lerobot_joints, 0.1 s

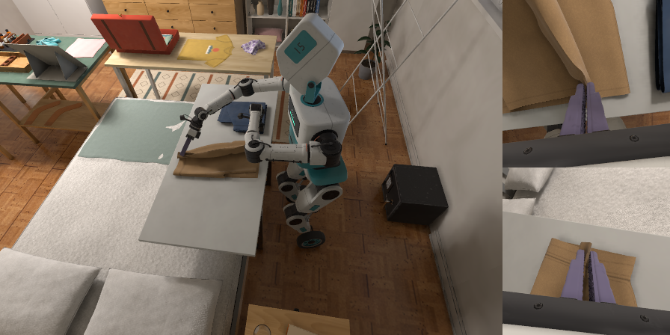R joints 72 27 -83 53 -90 37 30, 740 -148 834, 56 41 -72, -2 -86 -51, 8. L joints 85 -12 -96 90 -98 84 87, 319 -143 845, 6 -2 -100, -27 -96 0, 4. Torso joints 336. Base. Camera 427 926 2039, -4 -60 -80, -99 13 -4
{"right_j1.pos": 72.2, "right_j2.pos": 27.4, "right_j3.pos": -82.5, "right_j4.pos": 53.3, "right_j5.pos": -89.9, "right_j6.pos": 36.8, "right_j7.pos": 29.6, "right_grip.pos": 7, "left_j1.pos": 85.1, "left_j2.pos": -11.8, "left_j3.pos": -96.4, "left_j4.pos": 90.1, "left_j5.pos": -98.4, "left_j6.pos": 84.2, "left_j7.pos": 87.3, "left_grip.pos": 3, "t1.pos": 335.9, "forward.pos": 0.0, "left.pos": 0.0, "turn_left.pos": 0.0}

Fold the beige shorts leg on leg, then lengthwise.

{"right_j1.pos": 71.0, "right_j2.pos": 27.2, "right_j3.pos": -81.2, "right_j4.pos": 51.8, "right_j5.pos": -87.9, "right_j6.pos": 36.6, "right_j7.pos": 26.8, "right_grip.pos": 6, "left_j1.pos": 83.5, "left_j2.pos": -13.0, "left_j3.pos": -97.6, "left_j4.pos": 87.9, "left_j5.pos": -98.9, "left_j6.pos": 83.2, "left_j7.pos": 86.4, "left_grip.pos": 4, "t1.pos": 336.0, "forward.pos": 0.0, "left.pos": 0.0, "turn_left.pos": 0.0}
